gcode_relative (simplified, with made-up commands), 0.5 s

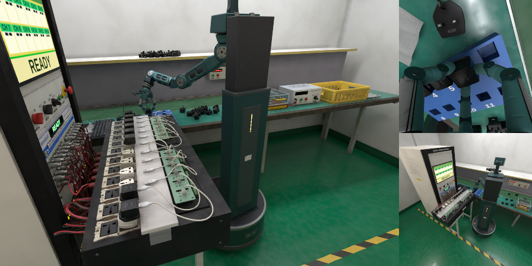R 503 371 68, -7 1 -100, 33 -94 -3, 35, tips 0 -28 151, 20 12 150, -23 13 151. Base. Camera -973 713 540, 81 -41 -41, -46 -89 -2

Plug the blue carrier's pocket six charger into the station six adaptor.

G91 G1 X8.1 Y32.6 Z87.1 A-4.6 B-4.7 C17.5 S20.3
M100 (middle) -1.2 -1.2 0.8
